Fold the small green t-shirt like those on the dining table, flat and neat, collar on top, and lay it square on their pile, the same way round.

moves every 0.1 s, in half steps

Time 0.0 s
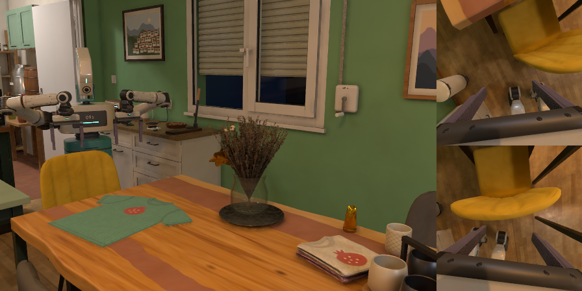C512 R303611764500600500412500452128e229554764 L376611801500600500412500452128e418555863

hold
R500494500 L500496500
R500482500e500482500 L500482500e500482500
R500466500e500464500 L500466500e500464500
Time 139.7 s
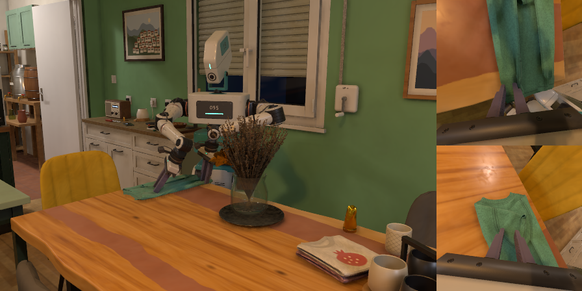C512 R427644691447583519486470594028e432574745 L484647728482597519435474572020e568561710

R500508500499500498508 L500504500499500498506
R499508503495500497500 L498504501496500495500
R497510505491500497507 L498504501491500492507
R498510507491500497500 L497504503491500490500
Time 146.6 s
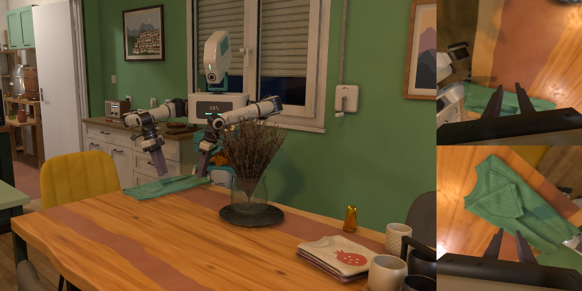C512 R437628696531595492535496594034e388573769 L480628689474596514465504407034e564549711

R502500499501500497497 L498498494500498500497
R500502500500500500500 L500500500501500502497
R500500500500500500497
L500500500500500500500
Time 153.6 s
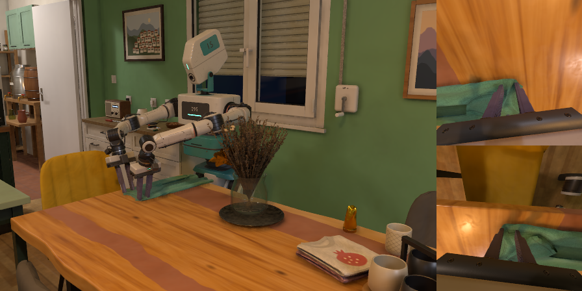C512 R396647692524595482575494566031e384580779 L417647669486595526426507434031e495565676

R501508504502500499493 L503506503500500500493
R503508503
R503508503502500499497 L503506501501502497497
L503506503501502497500
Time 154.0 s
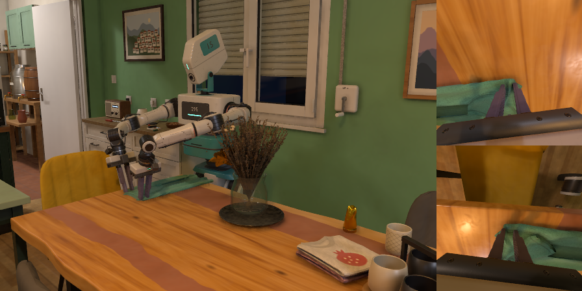C512 R397647692524596483575493566022e384580779 L417647669486595526425507434022e495565676

R503508503500500500495 L503506503500500500495
R504508505 L505506503
R504510505502500499496 L505506503500500500496
hold
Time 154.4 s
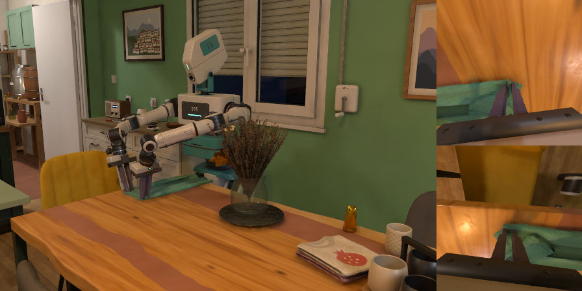C512 R397647692524596483575493566014e383580779 L418647670486595526425507434014e497564675

R503510503502500499496 L503506501501500497496
L503506503
R501510504500500500497 L503508501500500500497
R504510505 L504506501
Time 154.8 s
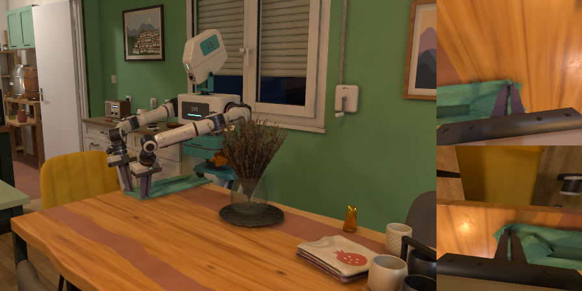C512 R398647693524595482575494566007e383580780 L418647670486595526425507434008e497564675

R503510503502500499497 L505506503500500500497
R504510505
L503508503
hold
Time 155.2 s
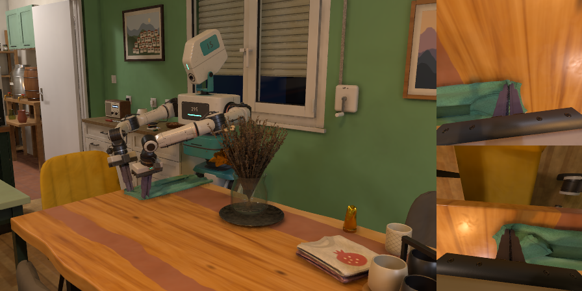C512 R398647693524595483575493566003e383581780 L418647670485595526425507434004e498564674

R504510505 L505508503501500497500
hold
hold
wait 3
R501500504 L501498502
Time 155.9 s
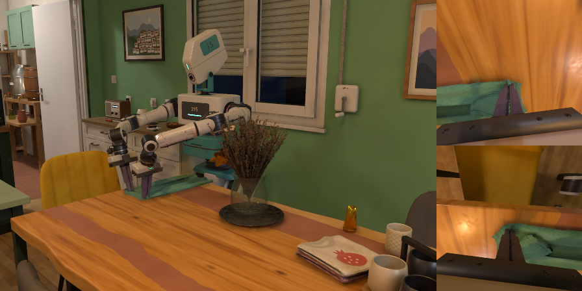C512 R398647693524596483575493566003e383581780 L419647671486595526425507434004e498564674

R503490501501500497500 L501490504501500497500
R503484501503500497500 L501484504
R503482503503500497500 L503480503502500499500
R505482503 L505480503503500497500
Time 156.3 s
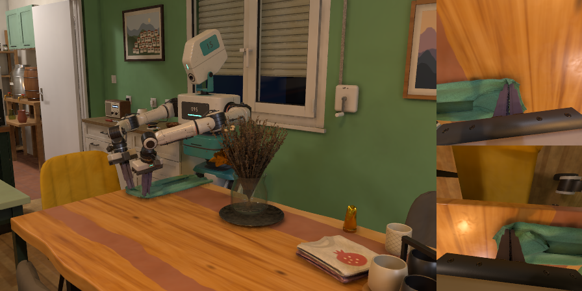C512 R399643694526595484574491566003e383579780 L419643671487595527425509434003e498562674

R506480504501500497500 L505480503
R506480504 L504480505501500497500
R506480504503500497500 L506480504503500497500
R504480505 L506480504
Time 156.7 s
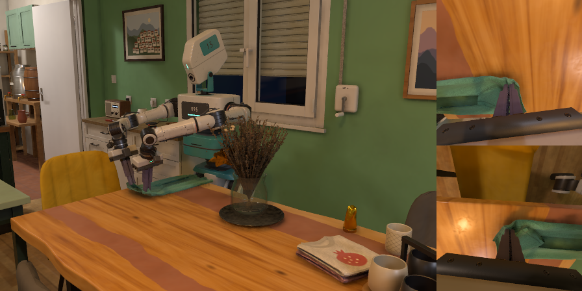C512 R400639695528595486574488566003e382577780 L421639672489595529426512434003e498560674

R504480505501500497500 L504480505502500499500
R506482504501500497500 L506482504501500497500
R506484504 L505484503503500497500
R505486503501500497500 L503486503
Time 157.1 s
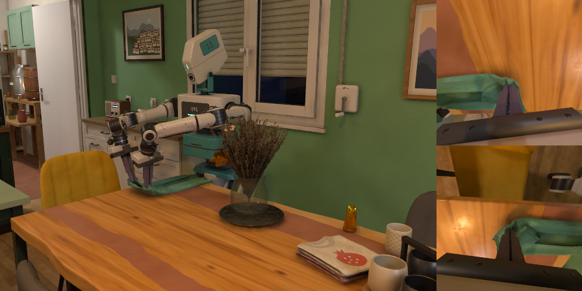C512 R401635696529595487574487566003e381576780 L421635673491595531426514434003e499559674

R503488501 L503488503
R503494501502500499500
hold
hold
hold
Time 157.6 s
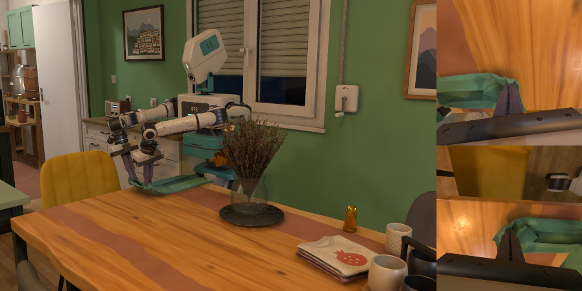C512 R402634696530595488574486566003e382575780 L422634673491595531426514434003e499558674

R503488503 L503490503e500486500
R506476506 L508478506501500497500
R511468509 L513468508
R516466510501500497500 L516466510
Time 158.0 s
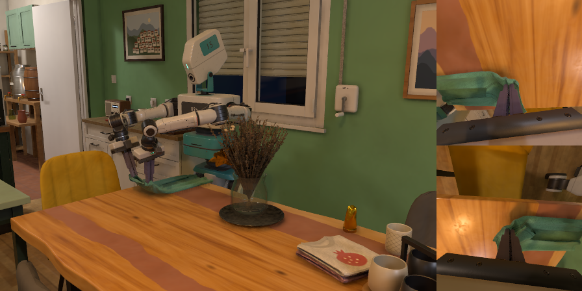C512 R403630697529595487574486566003e380573781 L423630674492595531426515434003e501554673

R516464511 L519464513
R517464513 L520462515501500497500
R522464516 L521464514
R525466517 L524466515500500500500
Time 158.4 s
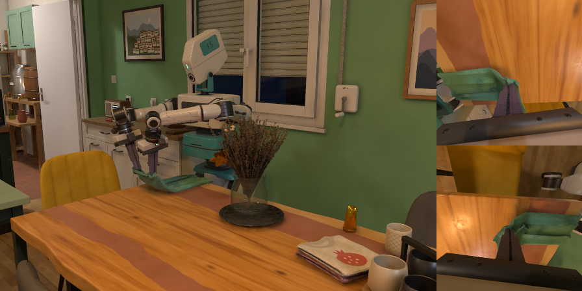C512 R407621700530595488574485566003e379570782 L428621678492595532426516434003e506549672

R524470515498500501500 L524470515
R524472515 L524472515501500502500
R521478514 L521476514
R518484511 L518482511500500500500
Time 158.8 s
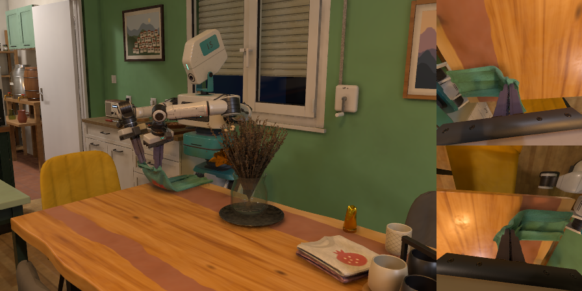C512 R412615704530595487574486566003e377568785 L432615681491595531426515434003e513546671

R511490507 L511492507
L503498503
R500500500
hold
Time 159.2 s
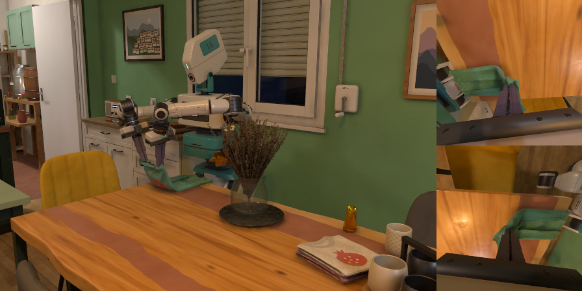C512 R414614705530595487574486566003e377568785 L434614682491595531426515434003e515545671

hold
hold
R500500500501500502500
B495500500
B484500500
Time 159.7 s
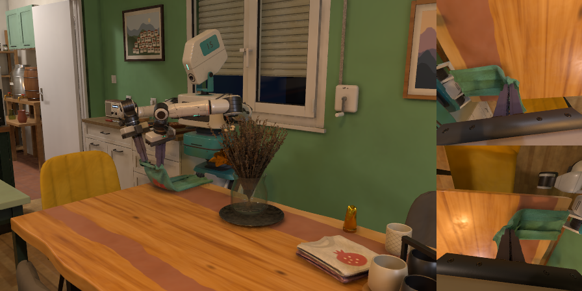C512 R415614706529595487574486566003e378567785 L435614683491595531426515434003e515545671

B472500500
B469500500
L501498502498500501500 B478500500
hold
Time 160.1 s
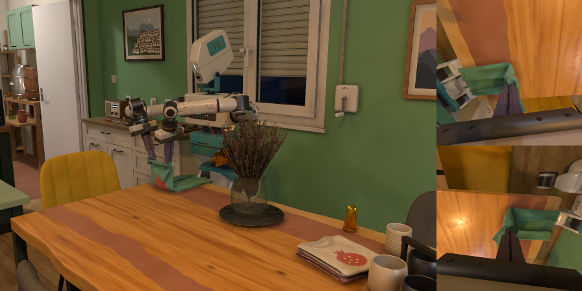C512 R423613714529595487574486566003e386567793 L443613692491595530426514434003e523545680

B500500500
B501500500
B498500500
B496500500
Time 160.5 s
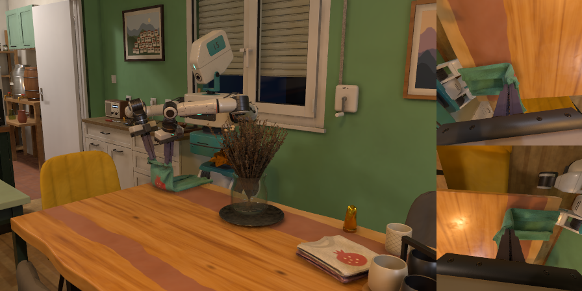C512 R423614714529595487574486566003e386567794 L443614692491595531426514434003e523545680

B495500500
B495500500
B494500500
B493500500
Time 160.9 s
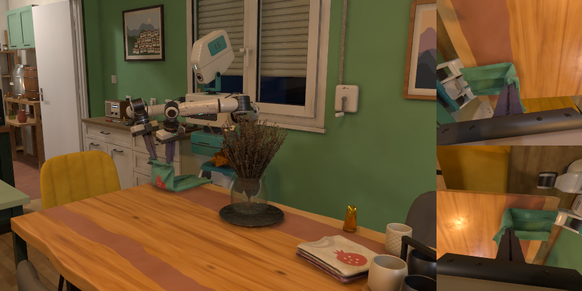C512 R424614716529595487574486566003e387567795 L445614693491595531426514434003e525545682

B493500500
B492500500
B491500500
B491500500
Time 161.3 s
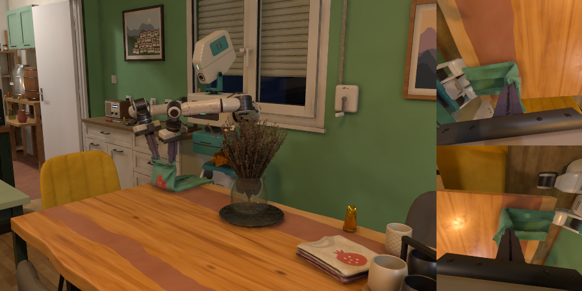C512 R427614719529595487574486566003e390567798 L447614696491595531426514434003e527545684

R500500500 B491500500
B490500500
B490500500
B490500500
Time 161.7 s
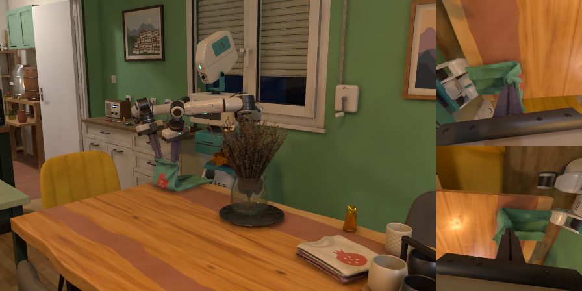C512 R429614722529595487574486566003e393567801 L450614699491595531426514434003e530545687

B489500500
B489500500
B490500500
B490500500
